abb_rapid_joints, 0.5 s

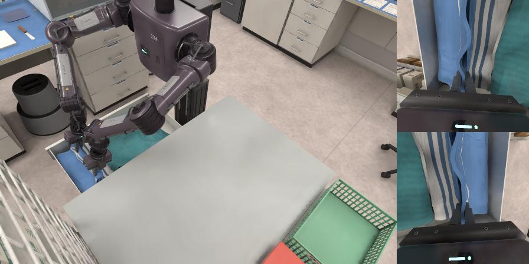R joints 80 23 -125 82 -43 -20 62, 534 -128 737, 31 -1 -95, 95 -6 31, 7. L joints 79 10 -123 73 -45 -17 61, 541 45 736, 31 -1 -95, -95 6 -31, 8. Torso joints 750. Base. Camera 667 729 1816, -47 -39 -79, -70 71 7
T_ROB_R: MoveAbsJ [80.5,22.6,-124.5,81.6,-42.5,-19.6,62.3], vmax, fine, tool0;
T_ROB_R: g_MoveTo 7.3;
T_ROB_L: MoveAbsJ [78.6,10.3,-122.8,73.1,-45.1,-17.4,60.9], vmax, fine, tool0;
T_ROB_L: g_MoveTo 7.7;
Set_torso [749.8];
Set_base [0.0,0.0,0.0];

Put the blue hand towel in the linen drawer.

T_ROB_R: MoveAbsJ [78.8,23.3,-125.1,84.3,-41.4,-22.9,63.5], vmax, fine, tool0;
T_ROB_R: g_MoveTo 4.0;
T_ROB_L: MoveAbsJ [77.8,11.6,-124.5,77.7,-43.7,-20.9,63.1], vmax, fine, tool0;
T_ROB_L: g_MoveTo 5.1;
